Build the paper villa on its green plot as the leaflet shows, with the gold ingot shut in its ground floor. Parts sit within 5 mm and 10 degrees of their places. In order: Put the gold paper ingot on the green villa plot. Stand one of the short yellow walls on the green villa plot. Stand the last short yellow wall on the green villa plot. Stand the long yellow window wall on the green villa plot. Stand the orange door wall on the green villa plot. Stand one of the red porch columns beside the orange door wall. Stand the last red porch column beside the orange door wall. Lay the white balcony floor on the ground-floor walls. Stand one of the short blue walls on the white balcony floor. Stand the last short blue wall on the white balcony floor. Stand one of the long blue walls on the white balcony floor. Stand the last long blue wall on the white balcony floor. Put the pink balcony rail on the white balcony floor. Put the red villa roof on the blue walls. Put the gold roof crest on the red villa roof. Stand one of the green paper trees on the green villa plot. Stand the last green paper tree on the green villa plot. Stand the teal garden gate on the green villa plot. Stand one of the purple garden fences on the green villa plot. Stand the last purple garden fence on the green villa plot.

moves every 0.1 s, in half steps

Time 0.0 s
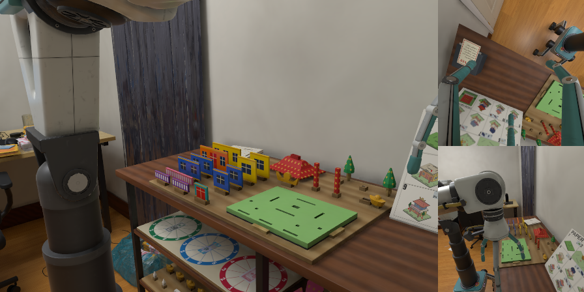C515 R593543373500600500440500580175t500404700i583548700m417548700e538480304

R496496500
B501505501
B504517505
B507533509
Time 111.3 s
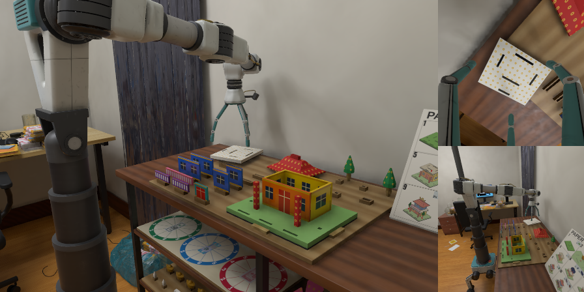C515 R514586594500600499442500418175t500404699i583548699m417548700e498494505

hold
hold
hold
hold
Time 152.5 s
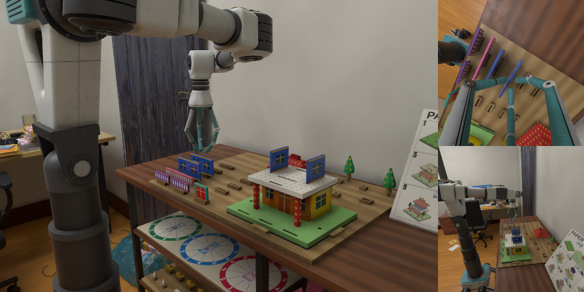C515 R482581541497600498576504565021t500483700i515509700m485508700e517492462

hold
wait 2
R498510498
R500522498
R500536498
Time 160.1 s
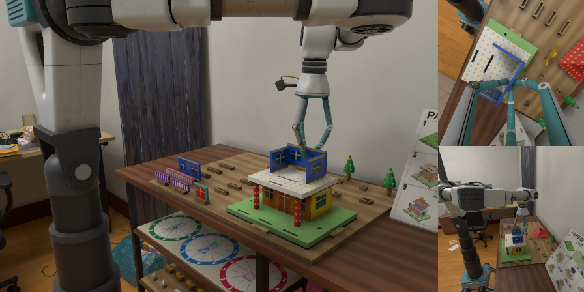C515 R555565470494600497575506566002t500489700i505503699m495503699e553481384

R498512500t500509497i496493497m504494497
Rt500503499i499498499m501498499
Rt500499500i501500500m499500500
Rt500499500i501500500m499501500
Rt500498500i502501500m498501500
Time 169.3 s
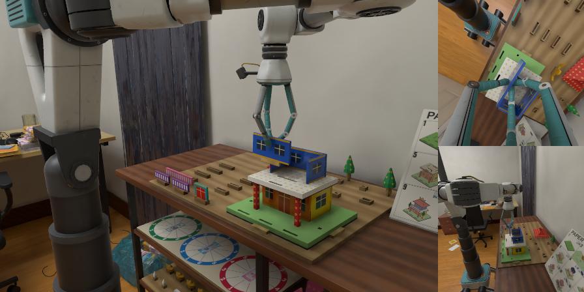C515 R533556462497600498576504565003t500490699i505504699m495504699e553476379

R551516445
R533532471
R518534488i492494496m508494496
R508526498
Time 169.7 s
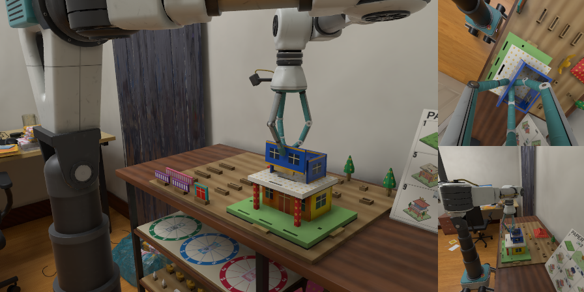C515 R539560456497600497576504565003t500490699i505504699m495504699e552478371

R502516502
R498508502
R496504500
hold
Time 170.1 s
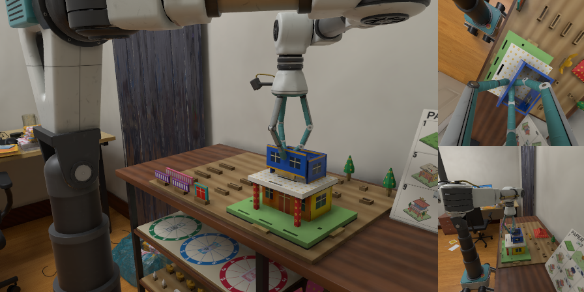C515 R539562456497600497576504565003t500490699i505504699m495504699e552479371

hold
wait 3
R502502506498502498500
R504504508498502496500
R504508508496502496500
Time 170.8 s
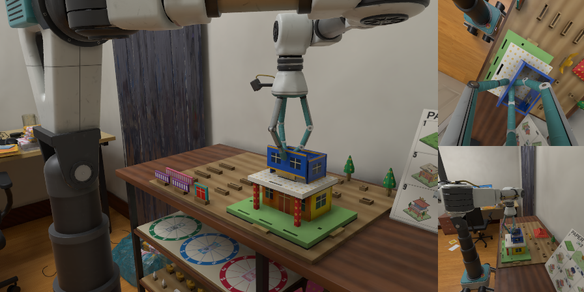C515 R540563457498600496577504564003t500490699i505504699m495504699e552479372

R502508504
R498510502e500500502
R498510500e500496494
Re498498496
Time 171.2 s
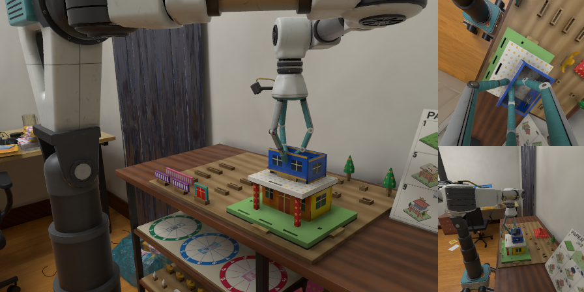C515 R540565457499600495577504564003t500490699i505504699m495504699e552479374

R496504500
hold
hold
hold
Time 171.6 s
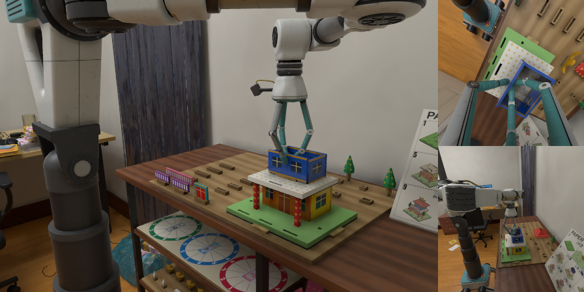C515 R540566457499600495577504564003t500490699i505504699m495504699e552479374

hold
R498504500
R498510500t500507498i494496497m505495497
Rt500502499i498499499m502498499
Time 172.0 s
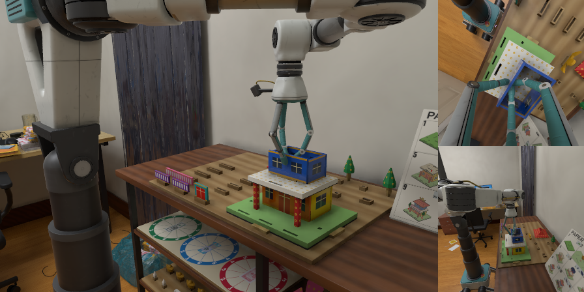C515 R540566457499600495577504564003t500490699i505504699m495504699e552479374

Rt500499500i501500500m499500500
Rt500499500i501500500m499500500
Rt500498500i502501500m498501500
Rt500498500i502501500m498501500
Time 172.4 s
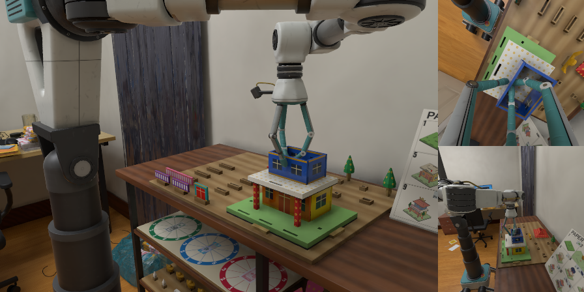C515 R540567457499600495577504564007t500487699i507506699m493506699e552479374

Rt500495500i506503500m494503500
Rt500497500m494502500
Ri505501501m495502501
Ri503500501
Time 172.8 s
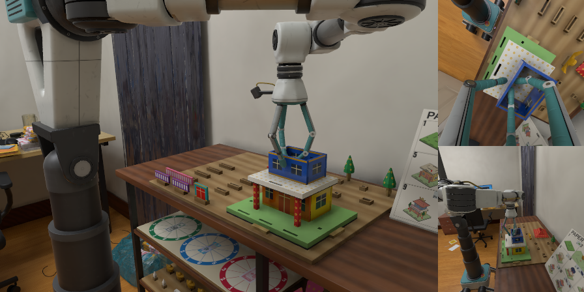C515 R540567457499600495577504564019t500484699i513508699m487508699e552479374

hold
Rm499500500
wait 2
R496480500
R496458500t500499500i502501500m499500500
R496424502
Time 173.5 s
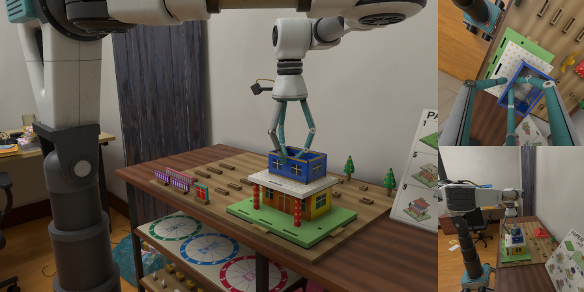C515 R540564457499600495577504564020t500483699i514508700m486508700e552479374

R494398504
R480386515502500500500
R463392531
R437438554e504470560
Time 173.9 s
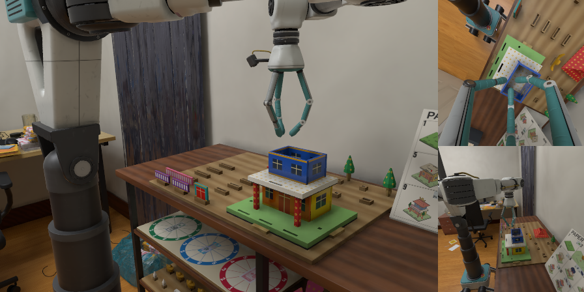C515 R537546460499600497577503564022t500483699i515509700m485508700e552473374

R416488574
R402530585
R398548589500498502500
R398554587
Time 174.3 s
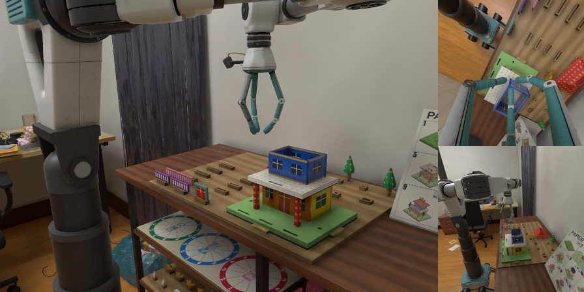C515 R522550474499600496577504564022t500483699i515509700m485508700e553472392

R398556585
R400556585
R400556585502500500500
R398556585e469530611
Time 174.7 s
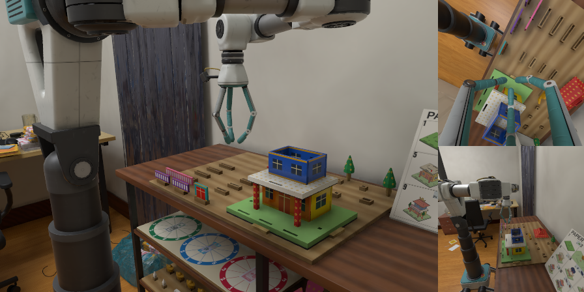C515 R506560488499600496576504564022t500483699i515509700m485508700e550477412

R398554587
R398554587
R400556587502500502500
R400556585
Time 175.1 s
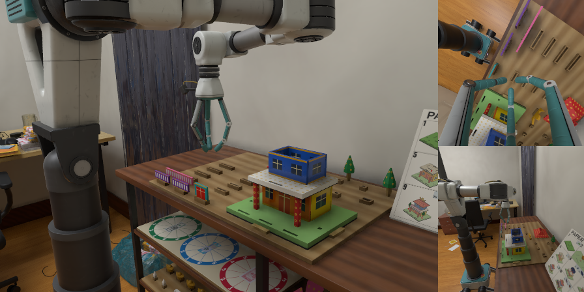C515 R489569503498600496577504564022t500483699i515509700m485508700e542483432

R400556585504498502500
R400554585
R400554585
R406556580
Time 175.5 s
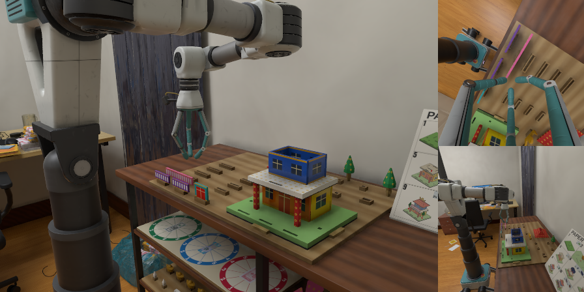C515 R473579517497600497576504565022t500483699i515509700m485508700e531490449

R416556570
R441550548
R465542527
R486528512
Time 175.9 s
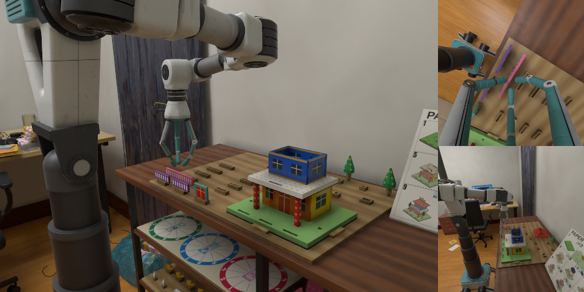C515 R464587525498600497576504565022t500483699i515509700m485508700e520496458

R496518504
R498508500
hold
R498500500
R498500500
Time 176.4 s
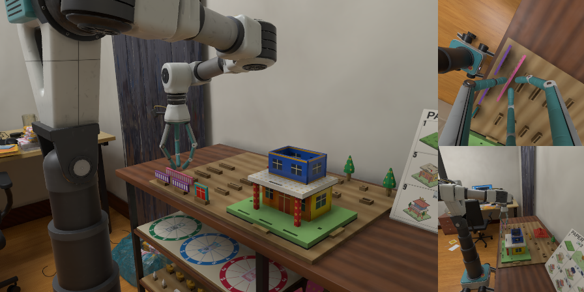C515 R464589525497600497576504565022t500483699i515509700m485508700e519497459

hold
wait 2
R498512500
R498526500
R498536498
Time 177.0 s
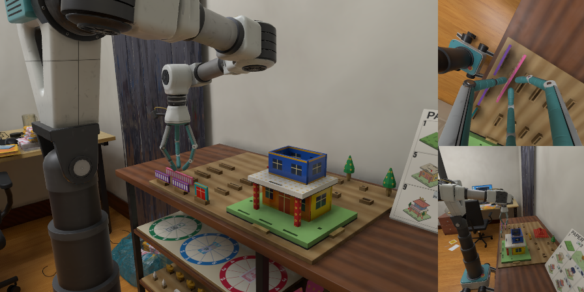C515 R464591525497600497576504565022t500483699i515509700m485508700e519498459

R498534500
R498524498
hold
hold
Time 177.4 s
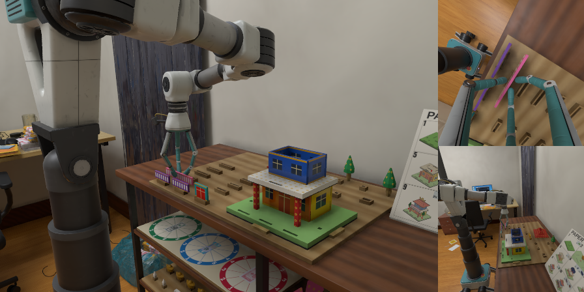C515 R464596525497600497576504565022t500483699i515509700m485508700e518501458

Rt500503500i497499500m503499500
Rt500505500i495497500m505498500
hold
Rt500505500i496497500m504497500
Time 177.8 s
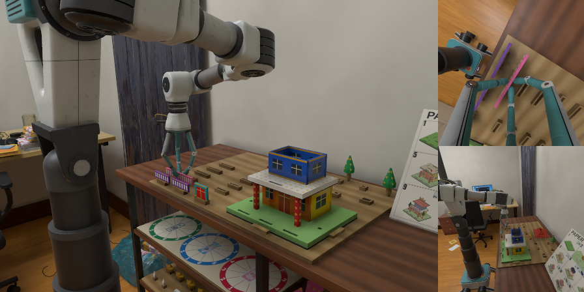C515 R464596525497600497576504565012t500488699i511506700m490506700e518501458

Rt500505500i495497500m504497500
Rt500505500m504497500
Rt500499500i499500500m505497500
Ri501500499m505496499
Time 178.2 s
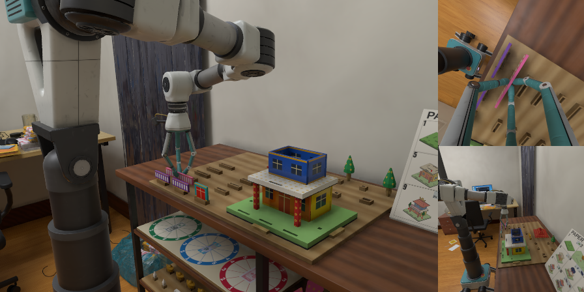C515 R464596525497600497576504565007t500488700i508506700m493505700e518501458

Rm506496499
Rt500509498i493496498m504497498
Rt500514496i488493496m507495496
Rm506494496
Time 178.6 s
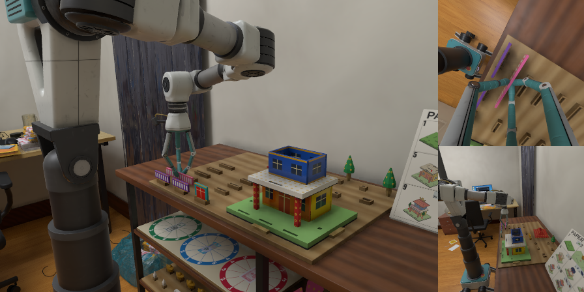C515 R464596525497600497576504565003t500490700i506505699m496505700e518501458

Rt500510496i492492496m507492495
Rt500509497m507491496
hold
hold
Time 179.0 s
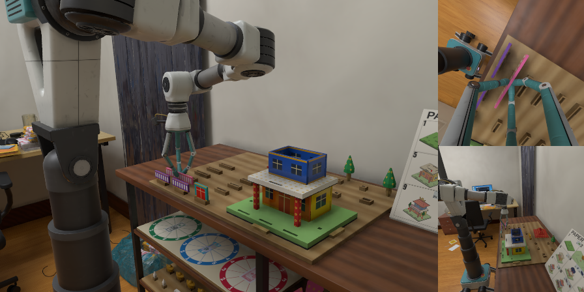C515 R464596525497600497576504565003t500490700i505504699m496504699e518501458

R498484502
R498464500
R500438498
R504420490i493492497m506491497
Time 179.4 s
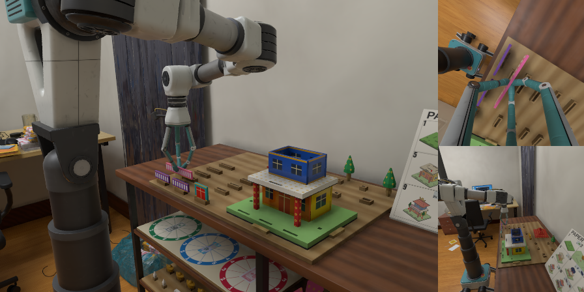C515 R464590525497600498576503565003t500490700i505504699m495504699e519498458

R527422463
R548432433
R568448408
R577458396i494491496m506491496
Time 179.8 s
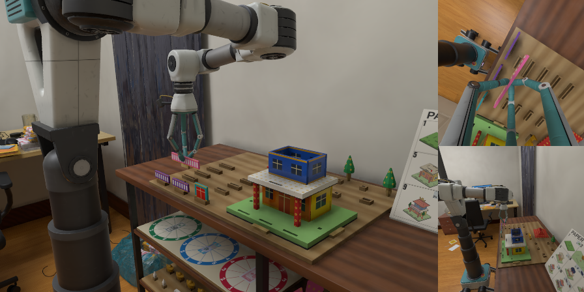C515 R472579514498600498576503565003t500490700i505504699m495504699e529491451

R581464392
R581466390
R581466390i495492497m505492497
R579466392
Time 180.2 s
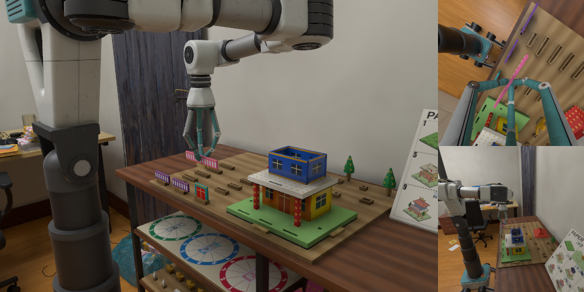C515 R487573496497600498576503565002t500489700i505503699m495503699e542486432

R579468392
R579466394
R579466394498502500500e540472361
R579466394e530472359
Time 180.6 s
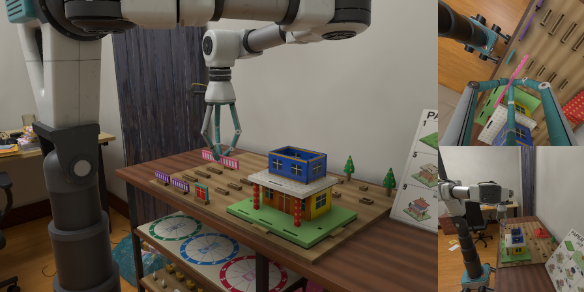C515 R500568478497600498576503565002t500489700i505503699m495503699e550482410

R579466392e520472356
R579466392e510474354
R579468392
R579468396498500500500
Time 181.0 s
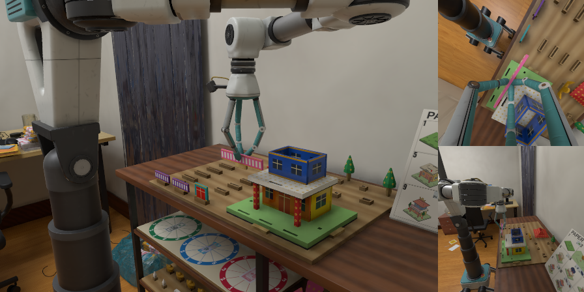C515 R514563461497600498576503564002t500489700i505503699m495503699e553478386

R578480408
R574492426
R565512454
R557528481
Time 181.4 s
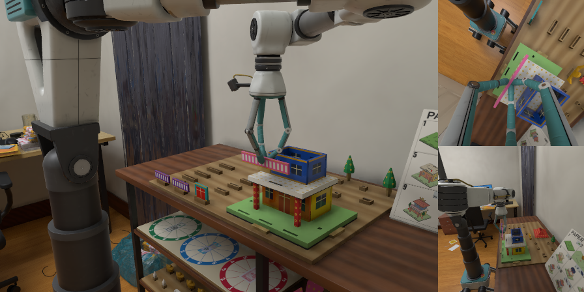C515 R526562449497600498576504564002t500489700i505503699m495503699e551477367

R542532501
R532528513498500498500
R516518510
R506512506
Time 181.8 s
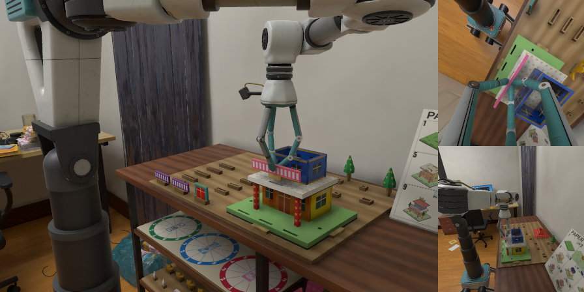C515 R532567450497600497576504564002t500489700i505503699m495503699e550479367

R498506502500500500500
hold
R498502502
hold
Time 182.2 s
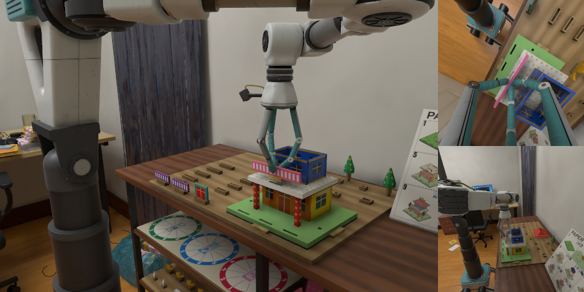C515 R532568450497600497576504564002t500489700i505503699m495503699e551479367

hold
R496498500
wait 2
R500500502500498504500t500511496i496492497m504492497
R502504502498498506500
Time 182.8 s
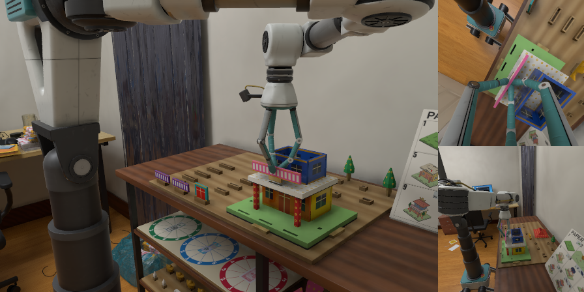C515 R532568450497600497576505565002t500489700i505503699m495503699e551480367

R502506502498498506500
R498508502
R496510502
R496510500
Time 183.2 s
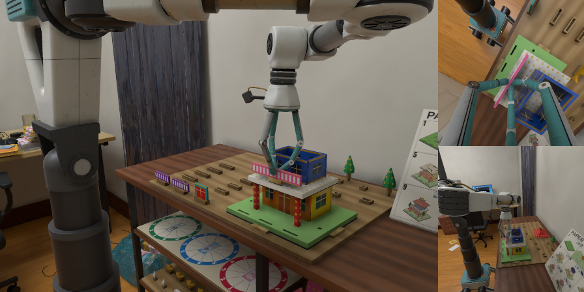C515 R532570450494600496575507565003t500489700i506503699m495503699e551480368

R498508500
hold
hold
hold
R496504500
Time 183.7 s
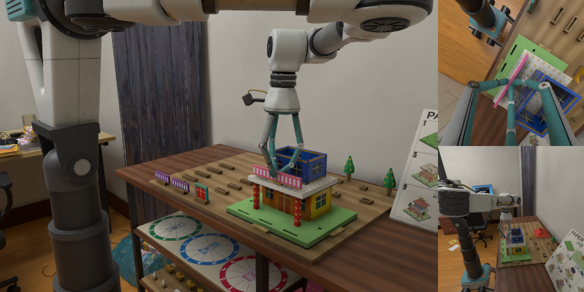C515 R532571450494600496576507565003t500489700i506503699m495503699e551481368

R496510500t500509497i497494498m503494498
R496510500t500503499i499498499m501498499
Rt500499500i501500500m499500500
Rt500499500i501501500m499501500
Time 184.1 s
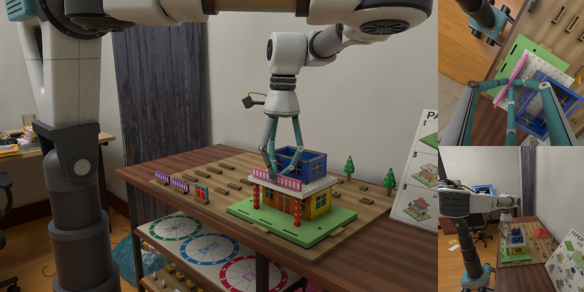C515 R532573450494600496576507565004t500488700i506504699m495504699e551482368

Rt500498500i502501500m498501500
Rt500498500i503501500m497501500
Rt500495499i506503500m493503500
Rt500496499m493503500
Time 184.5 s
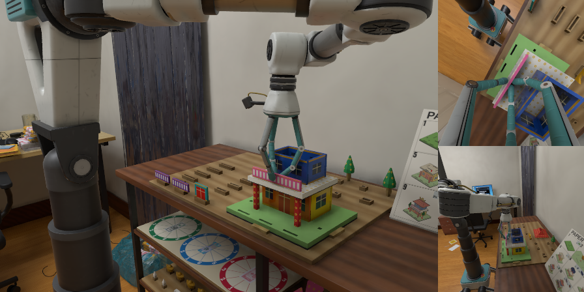C515 R532573450494600496576507565011t500485700i509505699m491505699e551482368

Rt500499499
Rt500501500i502501500
hold
hold
R498480500i501500501
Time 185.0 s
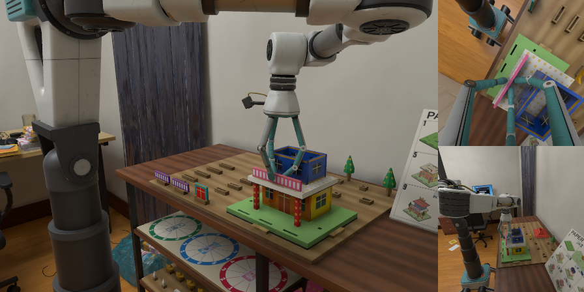C515 R532573450494600496576507565019t500484699i513508699m486508699e551482368

R498458502t500497500i503502501m497502500
R498424506502502498500t500492500i507504500m493504500e498470488
R500404518504504498500m493504500e500460492
R509408550506506498500
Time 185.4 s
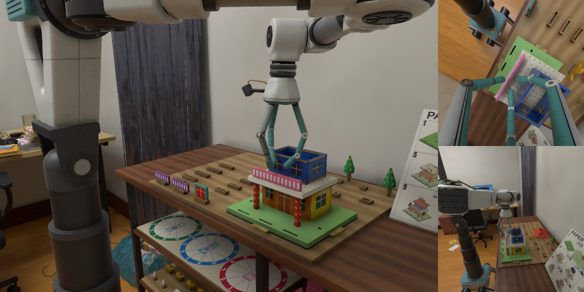C515 R532563451494600497576506565032t500477699i519511699m481511699e551478367

R518430584508506498500i502501500
R527464617508506496500
R531490633508506496500
R530508637508506496500
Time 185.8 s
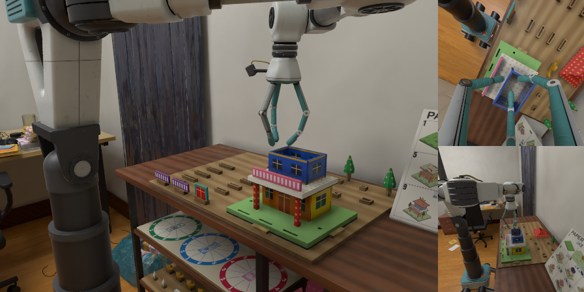C515 R537555468496600501578503562036t500476699i521512699m479512699e553475380

R528514637508506496500
R528516637510506496500e497510604
R530516637510506496500e491508606
R530514637510506496500
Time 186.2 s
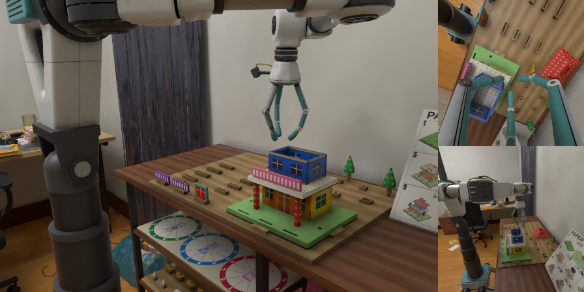C515 R542558491497600506581499559036t500476699i521512699m479512699e552476399

R532514637510506496500
R530516637510506496500
R530518635510506496500
R533522627508506496500
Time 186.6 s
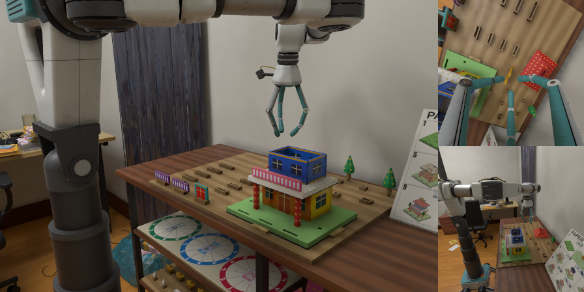C515 R548561514498599510582496556036t500476699i521512699m479512699e548479418

R533528617508506494500
R534538595508506496500
R534544575
R535550555506504496500
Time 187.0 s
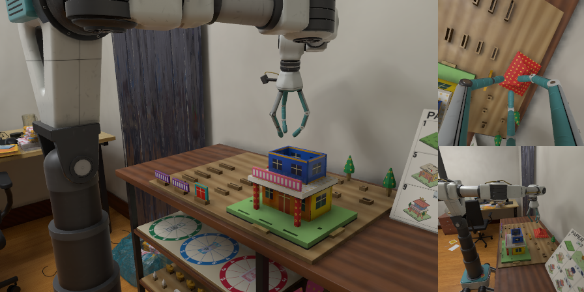C515 R554567531500599514584493553036t500476699i521512699m479512699e541484433

R535556543
R537560539504502496500
R535560533504502498500
R531550529
